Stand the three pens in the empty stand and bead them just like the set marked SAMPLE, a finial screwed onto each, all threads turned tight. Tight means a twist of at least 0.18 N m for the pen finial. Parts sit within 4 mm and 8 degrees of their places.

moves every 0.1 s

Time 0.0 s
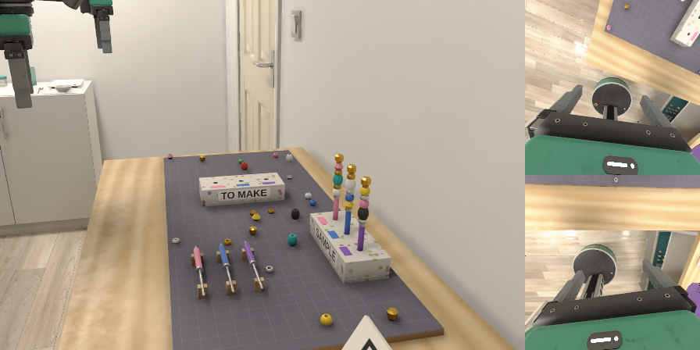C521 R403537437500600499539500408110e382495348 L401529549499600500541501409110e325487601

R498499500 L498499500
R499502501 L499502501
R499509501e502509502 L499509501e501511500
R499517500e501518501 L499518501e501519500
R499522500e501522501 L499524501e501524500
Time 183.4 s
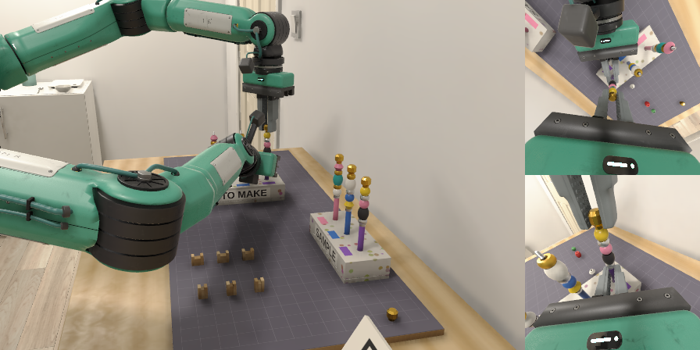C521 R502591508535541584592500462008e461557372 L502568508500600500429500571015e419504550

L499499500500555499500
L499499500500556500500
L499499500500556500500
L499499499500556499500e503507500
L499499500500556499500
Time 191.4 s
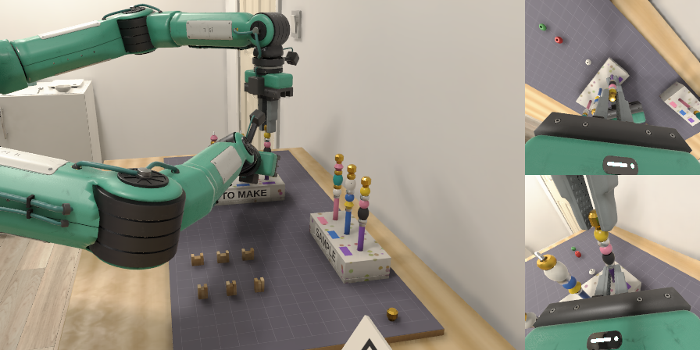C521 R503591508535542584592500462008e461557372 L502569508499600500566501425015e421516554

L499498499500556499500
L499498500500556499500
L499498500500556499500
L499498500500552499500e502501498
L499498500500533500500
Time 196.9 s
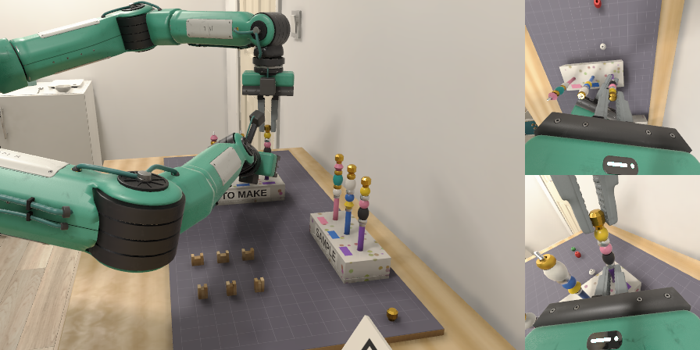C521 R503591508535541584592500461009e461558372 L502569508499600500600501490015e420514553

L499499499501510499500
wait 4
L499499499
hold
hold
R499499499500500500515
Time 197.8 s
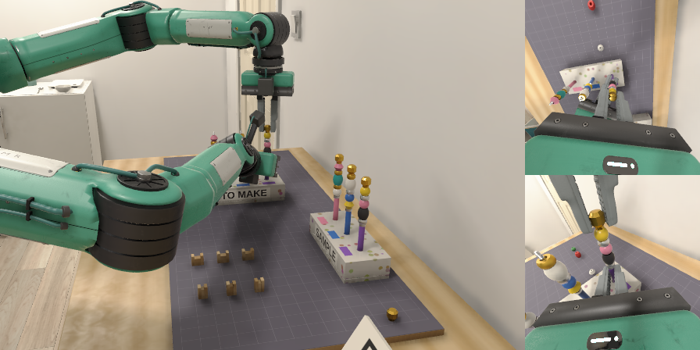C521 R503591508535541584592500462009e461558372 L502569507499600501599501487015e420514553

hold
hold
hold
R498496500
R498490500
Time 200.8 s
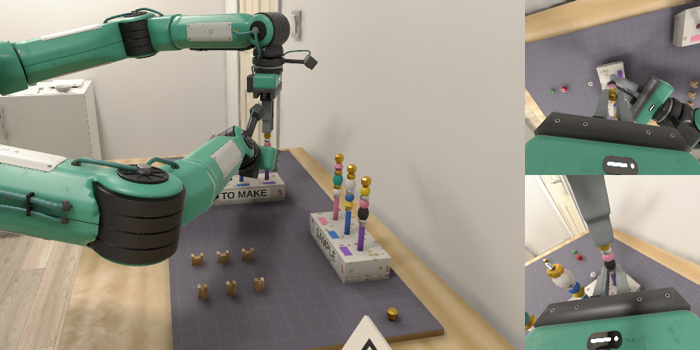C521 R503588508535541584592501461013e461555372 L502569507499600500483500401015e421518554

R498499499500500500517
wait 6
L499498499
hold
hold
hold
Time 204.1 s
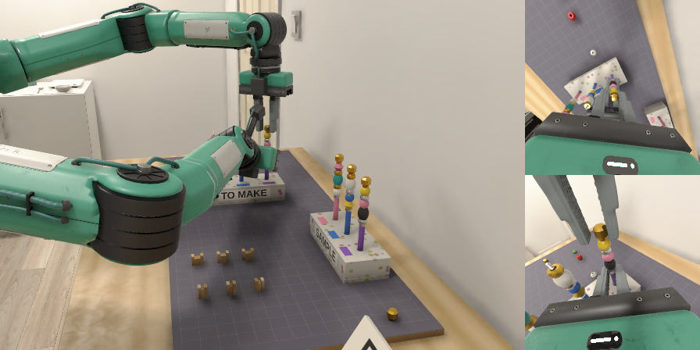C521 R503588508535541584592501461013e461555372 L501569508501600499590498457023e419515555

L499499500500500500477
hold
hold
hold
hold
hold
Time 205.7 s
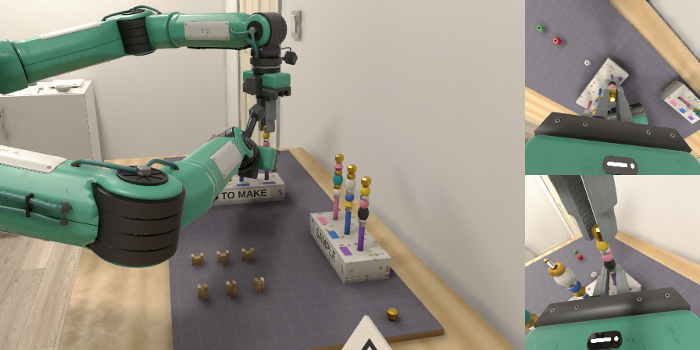C521 R502588508535541584592501462013e461556372 L501569508501600499565499424014e420517555

hold
hold
L499499499500508500500
L499499499500518499500
L499499500500523499500
L499499500501523500500
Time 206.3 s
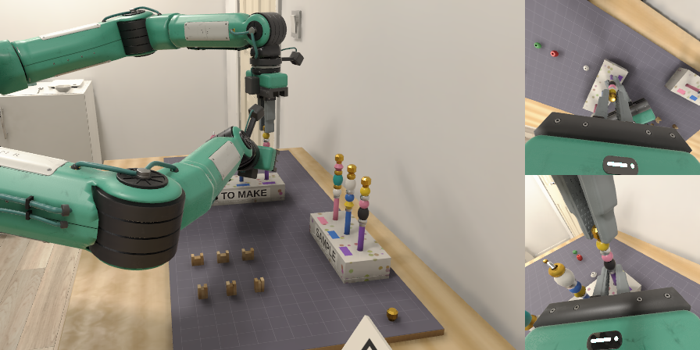C521 R502588508536541584592501461013e461557372 L501569508502600499545498410014e420518556

L499499500501523500500
L499499499501521499500
L498499499500514499500
hold
hold
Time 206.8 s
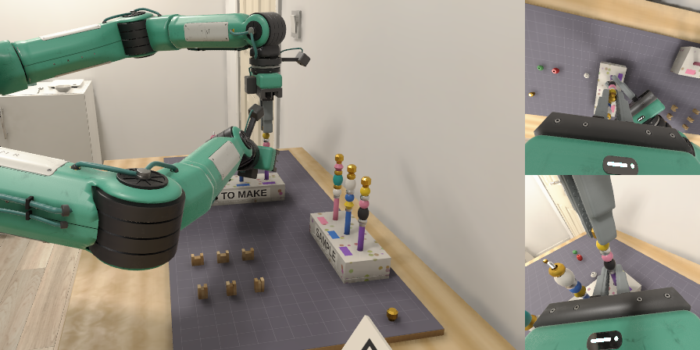C521 R502588508536541584592500461013e461557372 L501569508502600499522499402014e420518556

hold
R499499499500500500517
hold
hold
hold
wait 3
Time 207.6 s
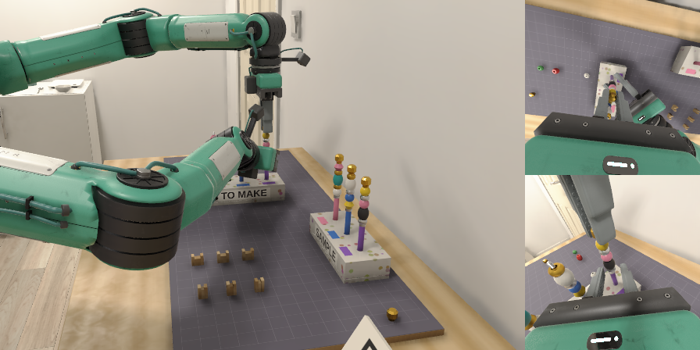C521 R502588508536541584592500461030e461557372 L501569508502600499521499402014e420518556

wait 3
R498499500
hold
hold
R499499500
hold
L499499500500500501500
L500500500501500501500
L500500500501500501500
L500500500501500501500
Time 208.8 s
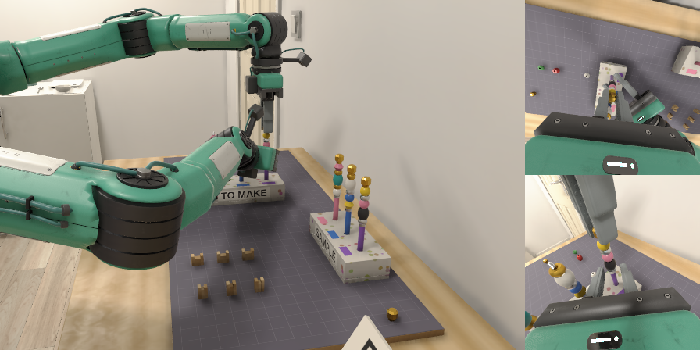C521 R502588508536541584592500461030e461557372 L502569508501600500521500402014e420518555

L499500500501500500518
L499500500501500500500
hold
hold
hold
hold
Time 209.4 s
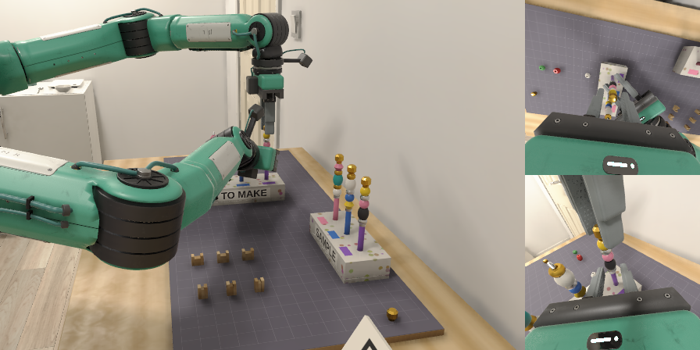C521 R502588508536541584592500461030e461557372 L502569508500600500521500402032e421518555

R496497491 L495490499
R492495482 L489481499
R490493468 L482473502500499500500
R488494460 L476472508500498500500
R488497463 L473481520500498500500e480489522
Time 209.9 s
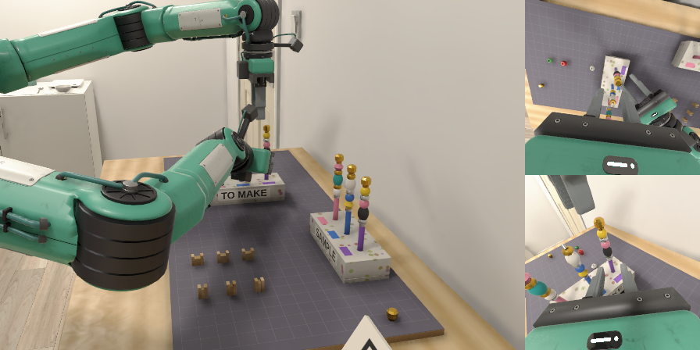C521 R499586496536541584592500460030e460557359 L495559509500600500523500403032e416514559

R486501477 L473497531500498500500e477499528
R477505496 L474511538500498501500e474507531
R468506511499500499500 L474521540500498501500
R470504515 L474525539500497500500
R479501512 L475526537500497500500
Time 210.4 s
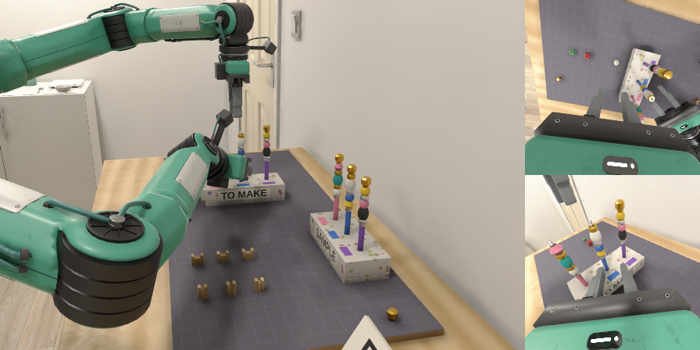C521 R487588495536541584592499460030e457564356 L481566528500600501527500404032e401517576

R489500506 L476528536
L477529535500498501500
L477529535500497500500
R499499499 L476528535
L476528536500498500500e471512517
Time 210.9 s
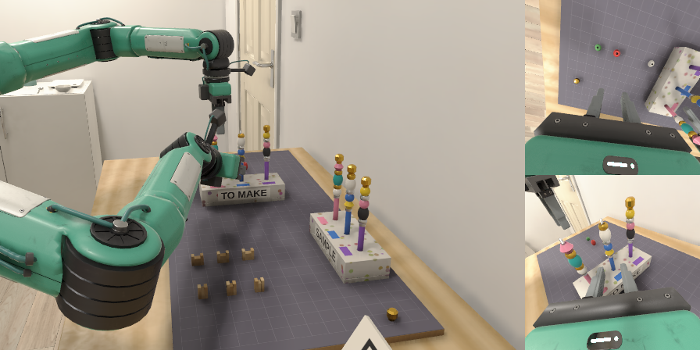C521 R484588496536541584592499460030e457566358 L469582548500600500531500405032e385526589

L476529535500497501500
L477528534
L478527533500498500500
L482521527
L487514518501499500500
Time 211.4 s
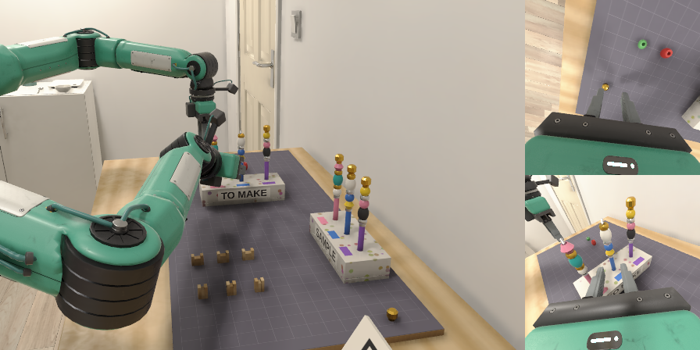C521 R484588496536541584592499461030e457566358 L457596566500600500534500406032e369532596

L493506508501499500500
L498501501
hold
hold
R502503507501499500500 L499506499
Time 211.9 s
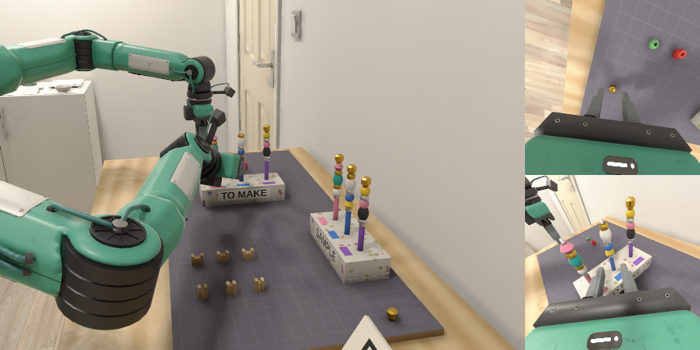C521 R484588497536541584592499461030e457565358 L456599569500600500535501406032e368533597

R505506515501499501500 L499514498
R506506518 L499517498
R506504516 L499514499
R503502511 L499508499
R502500505 L499504499
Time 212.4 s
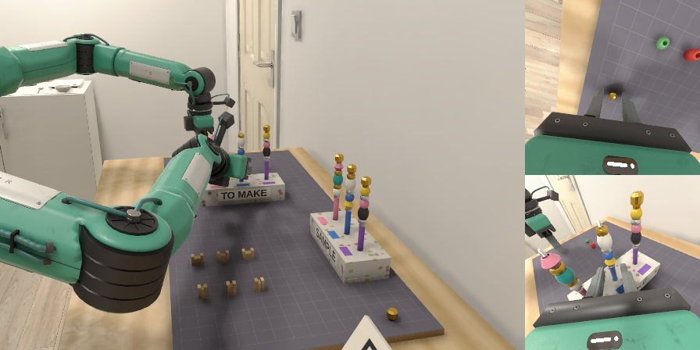C521 R487591505535541584592501461030e458566366 L456606568500600500535501406032e368535597

R501499502 L499502498
R500500501 L499501499
L499500499
hold
R499498499500500500470 L500499499500500500468
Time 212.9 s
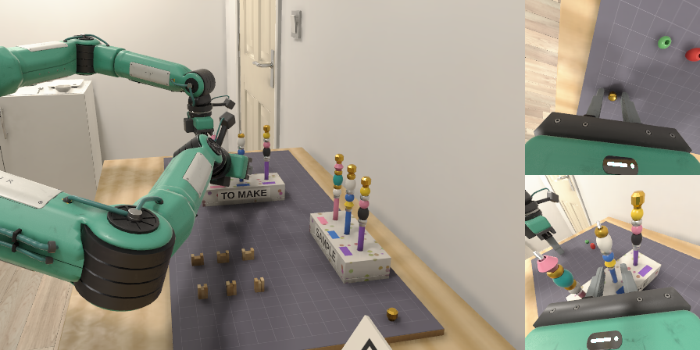C521 R488591506535541584592501461030e458567367 L456607568499600500535501406032e368536597

hold
hold
hold
hold
hold
L499490498e502494499
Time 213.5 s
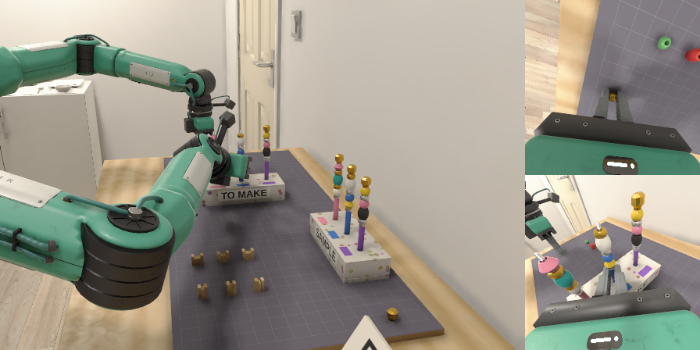C521 R488591506535541584592500461008e458566367 L456607568499600500535501406014e368536597

L501480495500499500500
L506472484500494500500
L512468472500488500500
L516468463500485500500
L518471460500484500500
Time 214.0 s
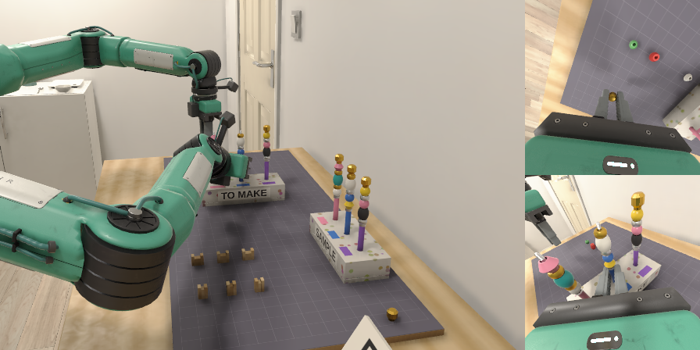C521 R488591506535541584592501461008e458566367 L462592556500600500551500414014e375530594

L518472459500484500500
L519473458500484500500e533484482
L519473457500484500500
L519474459500484500500
L519474459500483500500
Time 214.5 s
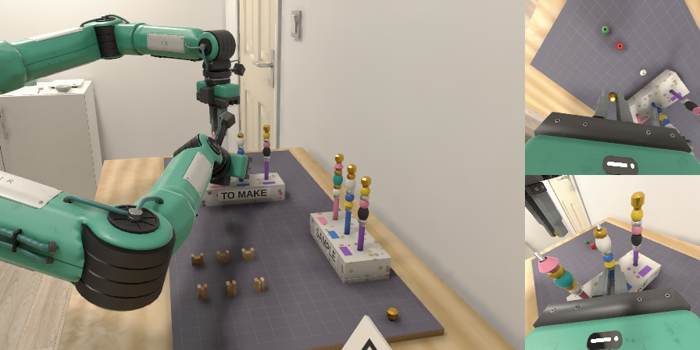C521 R488591506535541584592501461008e458566367 L471580536499600500573501431014e392523585

L519473458500483500500
L518473457500484500500
L519473458500484499500
L519474459500484499500e528484469
L518476461500484500500e526484468
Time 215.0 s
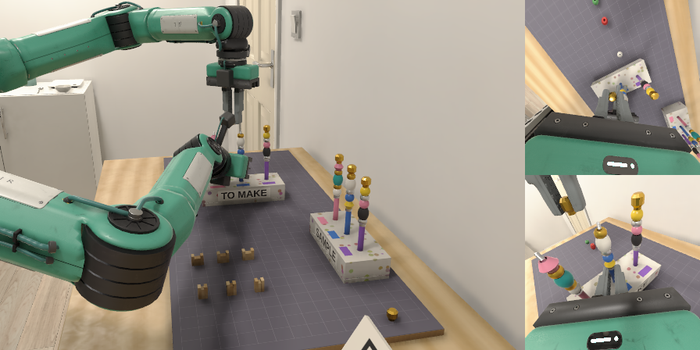C521 R488591506535541584592501461008e458566367 L483564512499600501591501460014e408515570

L513480469500488500500
L509486478500492500500
L504492489
hold
L499499500500500499500
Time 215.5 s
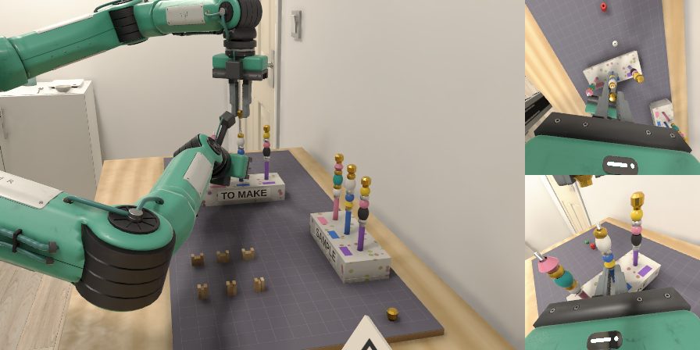C521 R488591506535541584592501461008e458566367 L487560504499600501595501469014e414511561

hold
hold
L499506499
L499513499
L499516500
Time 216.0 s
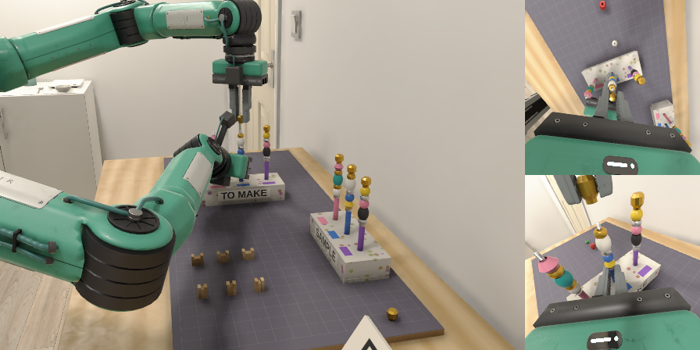C521 R488591506535541584592501461008e458566367 L487563504500600501595501469014e414512562

L499515500
L499511500
L499506500
L498502499
hold
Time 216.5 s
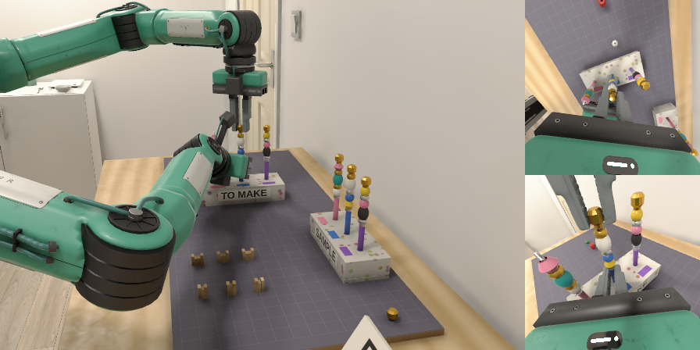C521 R488591506535541584592500461008e458566367 L487568504500600501595500469014e414515563

hold
hold
L499499499500508500500
L499498499500517500500
L499498499500530500500
L499499499499540500500e502504499
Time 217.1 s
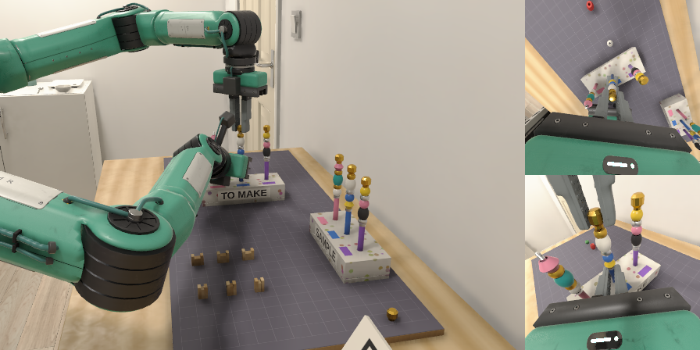C521 R488591505535541584592500461008e458566367 L487568504500600501585501447014e414516563

L499499499499544500500
L499498500500546500500
L499498499500546500500
L499499499500546500500
L499499499500545499500
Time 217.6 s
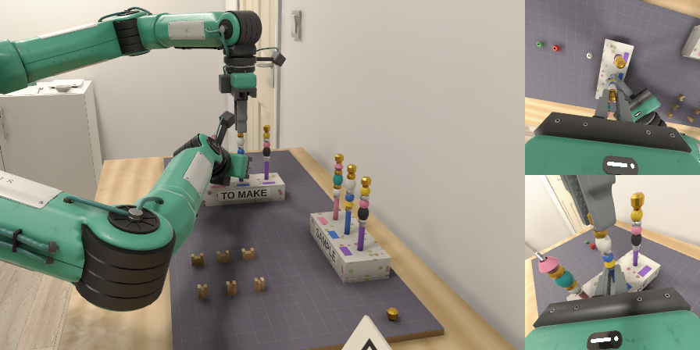C521 R488591505535541584592500461008e458566367 L487568504499600501517501401014e415518563

L499499500500546499500e502504499
L499498500500546500500
L499498500500542500500
L499499499500527500500
L499499499500510500500
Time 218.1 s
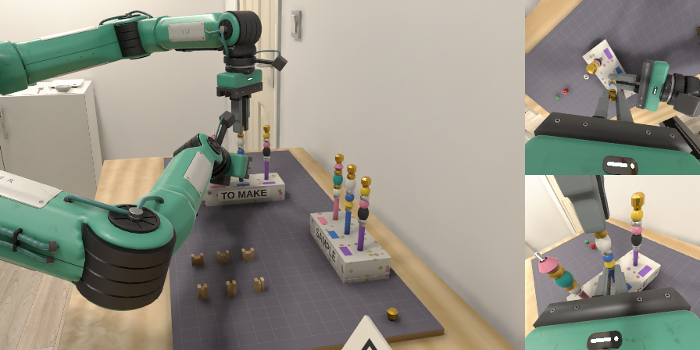C521 R488591506535541584592500461008e458566367 L487568504499600500448500414014e415520563

hold
hold
L498498500500492500510
L498498500500481500509
L498499500500466499500e500495499
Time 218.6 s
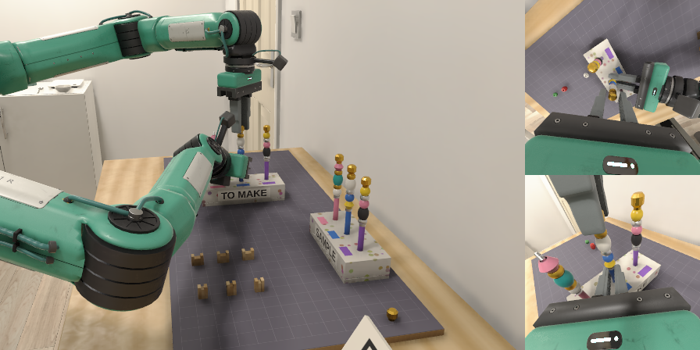C521 R488591505535541584592500461008e458566367 L487568504499600500456500410023e415520563

L499500499500453500500
L499499499500446500500
L499499499500445500500
L499499500500446500500
L499499500500445500500e501495497
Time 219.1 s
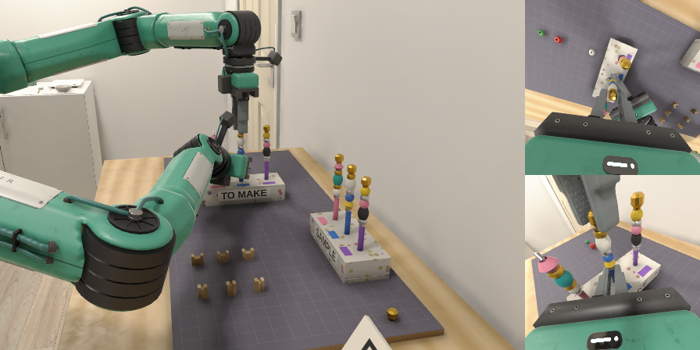C521 R488591505535541584592501461008e458566367 L487568504500600500547501412023e414518563

L499499499500445500500
L499499499500446500500
L499499500500447500500e501494497
L499499499500446500500
L499499499500445500500
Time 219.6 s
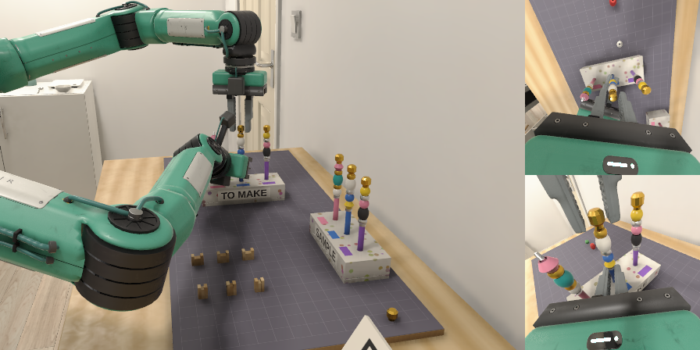C521 R488591505535541584592500461008e458566367 L487568504499600500600501493023e414514562

L499499499500445499500
L499498500500446499500e500492497
L499499500500446500500
L499499499500446500500
L499499499500445500500
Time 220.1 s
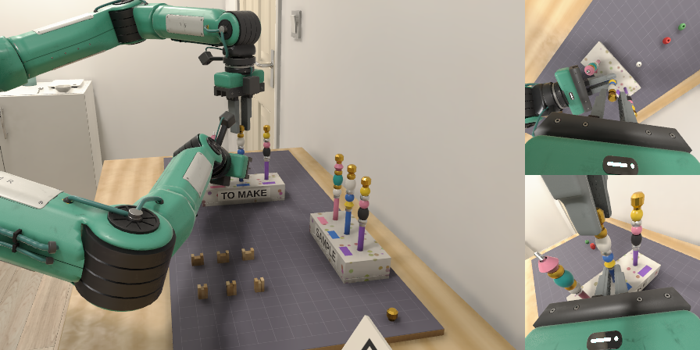C521 R488591505535541584592500461008e458566367 L487568504500600500559500581023e413510562

L499499499500445500500
L499499499500445500500e500490495
L499499499500446500500
L499498499500446500500
L499499500500446500500
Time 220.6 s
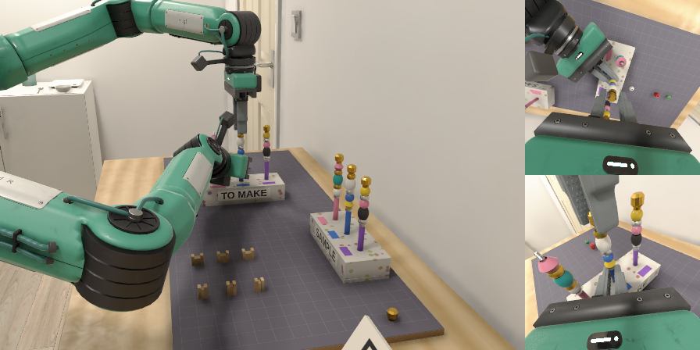C521 R488591505535541584592501461008e458566367 L487568504500600500462500593023e412506560

L499499500500446500500
L498500499500446500500
L499499499500445500500e501490493
L499499499500445500500
L499499499500445500500
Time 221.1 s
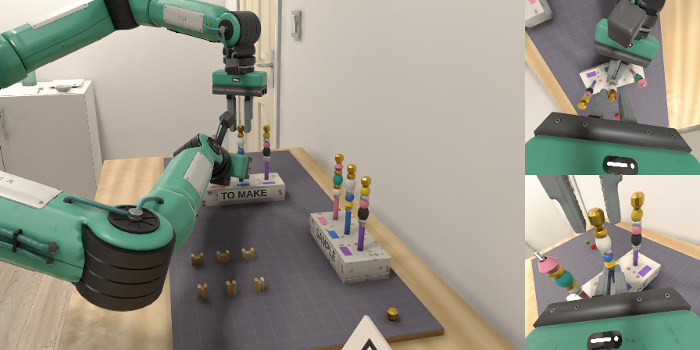C521 R488591505535541584592500461008e458566367 L487568504500600500402500518023e411500559

L499499499500445500500
L499499500500450500477
L499498500500469500500
L499499499500494500500
L499499499500522500500
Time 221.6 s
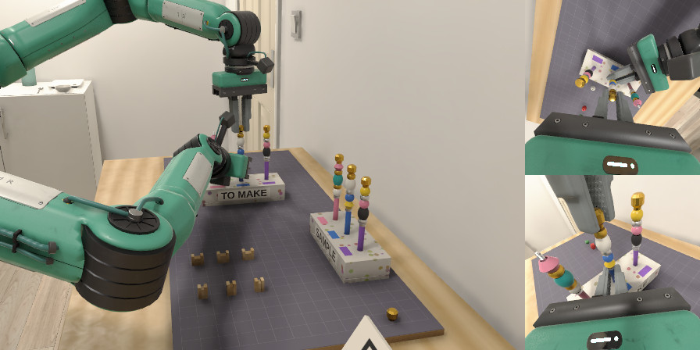C521 R488591505535541584592500461008e458566367 L487568504500600501411500454015e411497557

L498499499500544500500e503509502
L498499500500554500500
L499499500500556500500
L499499500500555500500
L499499499500556500500
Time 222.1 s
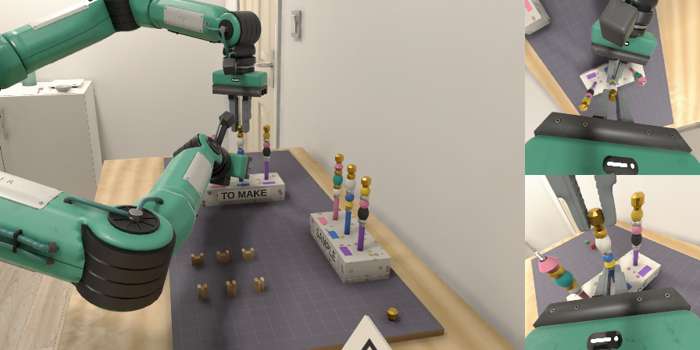C521 R488591506535541584592500461008e458566367 L487568504500600500410500544015e412503559

L499499499500556500500e503509501
L499498500500556500500
L499498500500555499500
L499499500500555499500
L499499500500556499500
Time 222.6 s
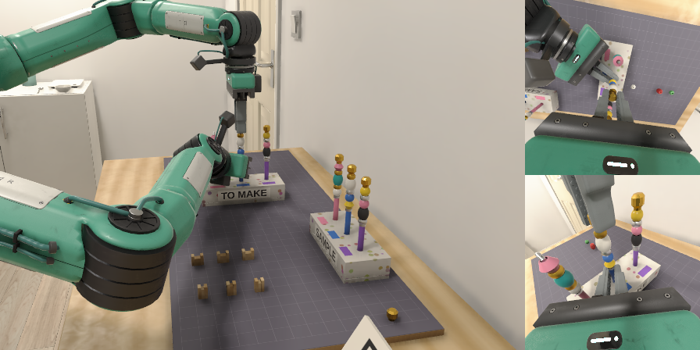C521 R488591506535541584592500461008e458566367 L487568504500600500481500598015e413508561

L499499499500557500500e503508500
L499499499500556500500
L499498499500556500500
L499498500500556500500
L499499500500555499500e502507501
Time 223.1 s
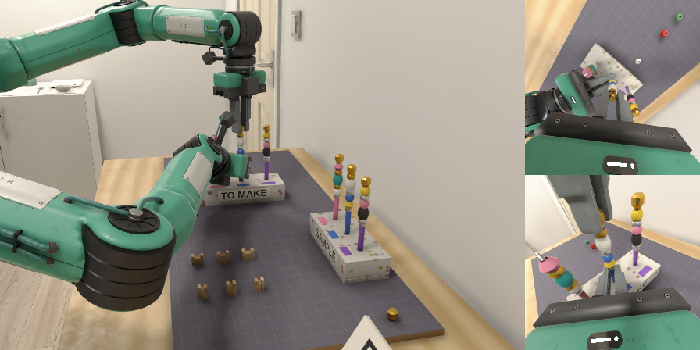C521 R488591505535541584592500461008e458566367 L487568504499600501581500558015e413512562

L499499500500556499500
L498498499500556500500
L499499499500555500500
L499498499500556500500e502505499
L499498500500556500500
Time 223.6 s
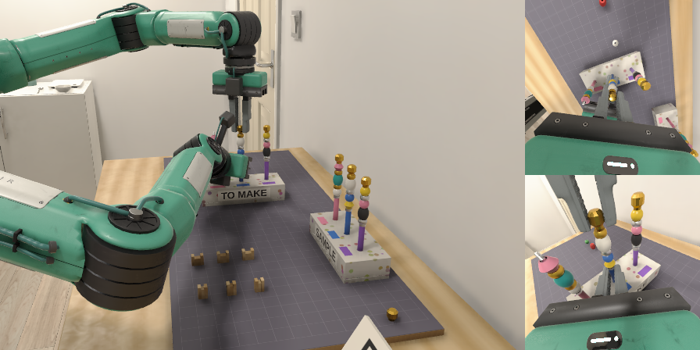C521 R488591506535541584592500461008e458566367 L487568504500600501592501460015e414515563

L499498500500556500500
L499499500500556500500
L499499500500556500500
L499498499500556500500e502505499
L499498499500555500500
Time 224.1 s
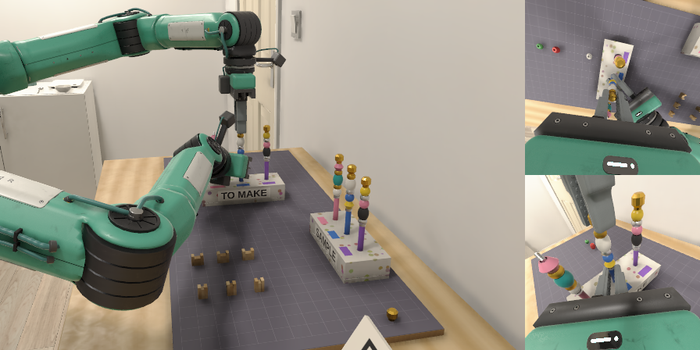C521 R488591506535541584592500461008e458566367 L487568504499600500513501401015e415519563

L499498499500556500500
L499499500500552500500
L499498500500533500500
L499498500500512500500
hold
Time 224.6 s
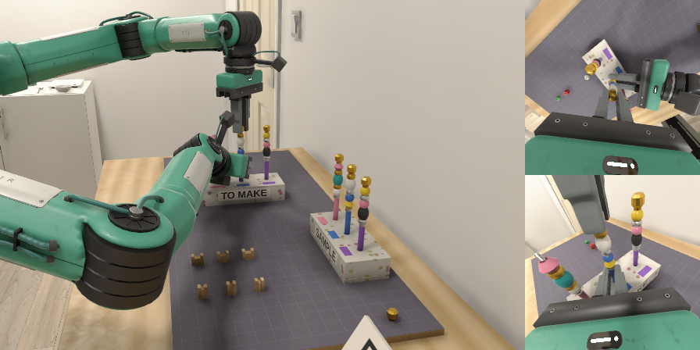C521 R488591506535541584592500461008e458566367 L487568504499600501446500416015e415521563

hold
L498498499500492499510e500496499
L498498499500481499508
L498499499500466500500
L499500499500453501500
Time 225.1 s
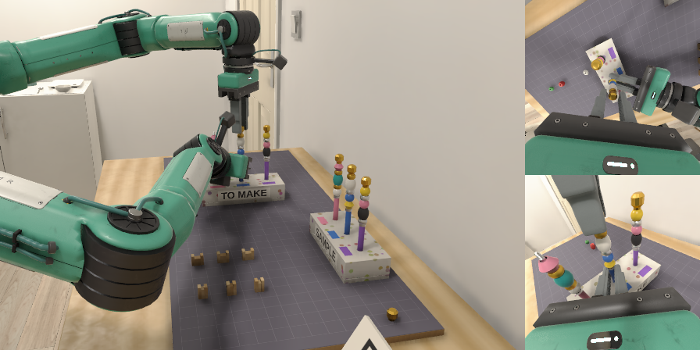C521 R488591505535541584592501461008e458567367 L486568504500600501470501405023e414519563

L499499499500447500500
L499499500500446500500e500494498
L499499500500445500500
L499499499500446500500
L499499499500446499500
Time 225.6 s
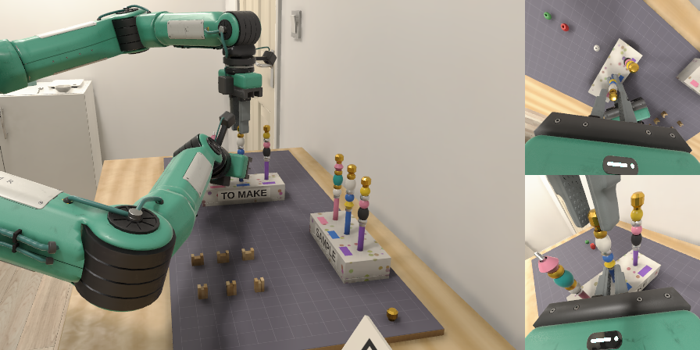C521 R488591506535541584592501461008e458566367 L486568504499600501556501417023e414516563

L499499500500446499500
L499499500500446500500
L499499499500446500500e501492496
L499499499500446500500
L499499499499446500500
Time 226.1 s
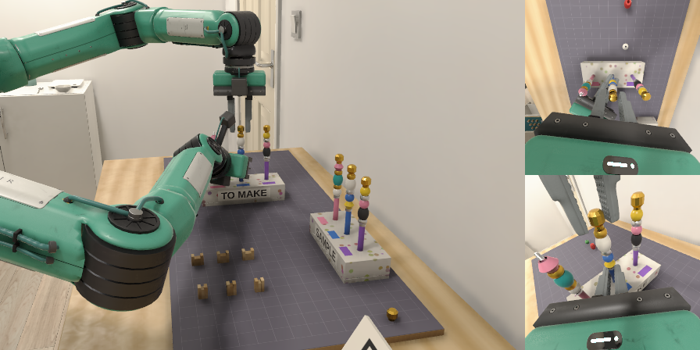C521 R488591505535541584592501461008e458566367 L486568504500600501599500513023e414513562

L499499499500445500500
L499499500500446500500
L499499499500445500500e500493497
L499499499500446500500
L499498499500445500500
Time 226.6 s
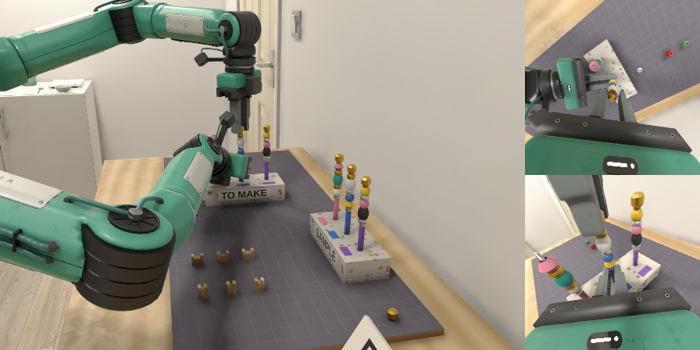C521 R488591506535541584592501461008e458566367 L487568504500600500541500591023e413510562

L499499499500446500500
L499499499500446500500e501492495
L499499499501445500500
L499499499501445500500
L499499500500446500500
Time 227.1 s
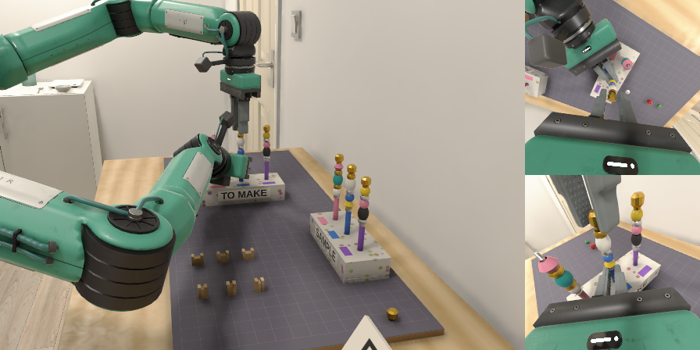C521 R488591505535541584592501461008e458566367 L487568504500600501444499583023e412505560

L499499500500446500500
L498499500500446500500e500490494
L499499499500446500500
L499499499500445500500
L499499499500446500500
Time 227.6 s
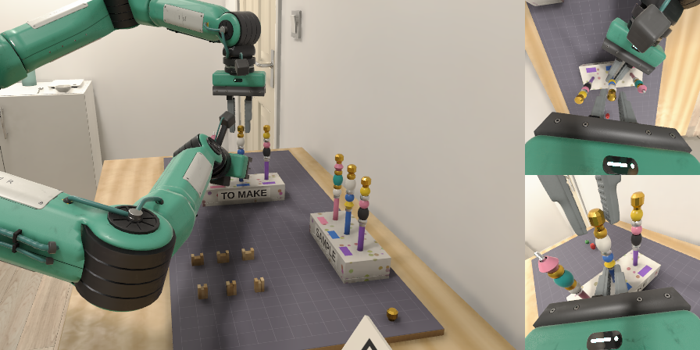C521 R488591505535541584592501461008e458566367 L487568504500600500400500497023e411500558

L499499499500450500477
L499499500500469500500
L499499500500493500500
L499499500500522500500
L499499500500545500500e503507501
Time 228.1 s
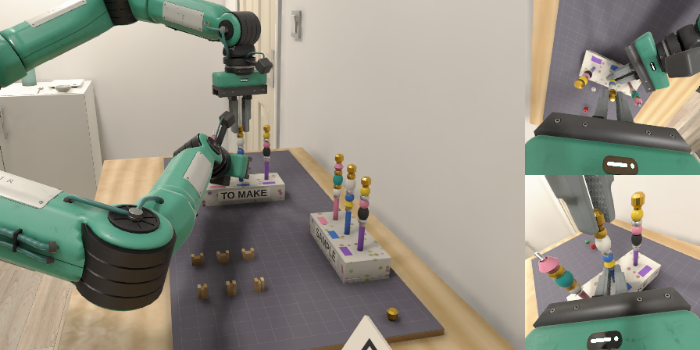C521 R488591506535541584592500461008e458566367 L487568504500600500410500457015e411499558

L499499500500555500500
L499499499501556499500
L499499499500555499500
L499499500500555500500
L499499500500556500500
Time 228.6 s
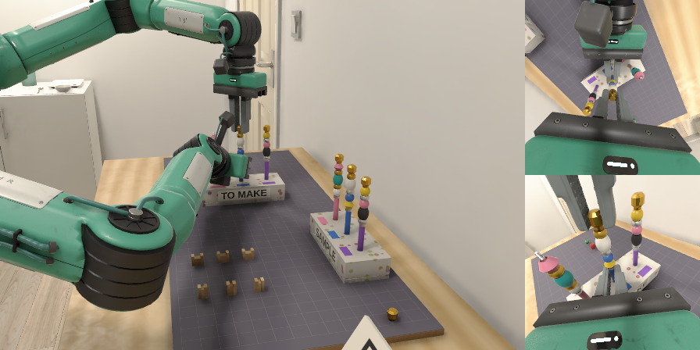C521 R488591505535541584592500461008e458566367 L487568504499600501421499561015e412504560

L499499500500556499500
L498499500500555499500e502509502
L499499500500555500500
L499499499500556500500
L499499499500556500500
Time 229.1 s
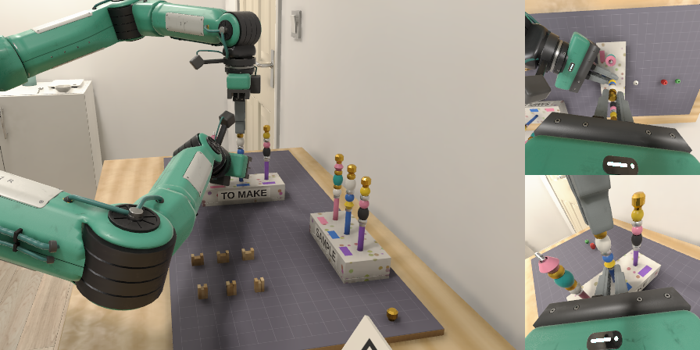C521 R488591506535541584592500461008e458566367 L487568504500600501511499599015e413509561

L499498499499557500500e502508501
L499498500499556500500
L498498500500555500500
L498499500500556500500
L499499499500557500500e502506500
